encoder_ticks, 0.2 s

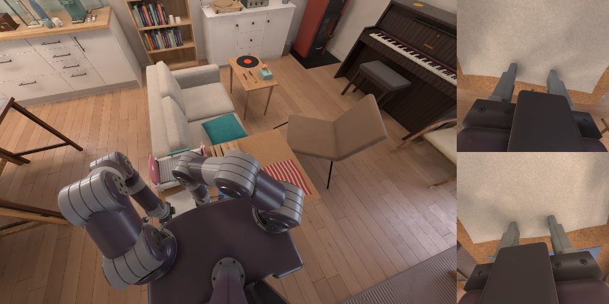R joints -51 56 51 78 -2 -4 -36, 239 36 14, -1 0 -100, 100 0 -1, 53. L joints 15 51 63 87 -1 -21 -103, 242 236 15, -1 -1 -100, -100 0 1, 55. Torso joints 836. Base. Camera 7 -19 937, 50 -16 -85, -30 -95 0
1465,2683,2626,2935,2020,1998,1636,53,2214,2627,2765,3041,2035,1812,871,55,836,0,0,2048

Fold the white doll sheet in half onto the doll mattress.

1464,2690,2625,2929,2021,1997,1636,53,2216,2632,2765,3036,2035,1811,869,55,836,0,0,2048
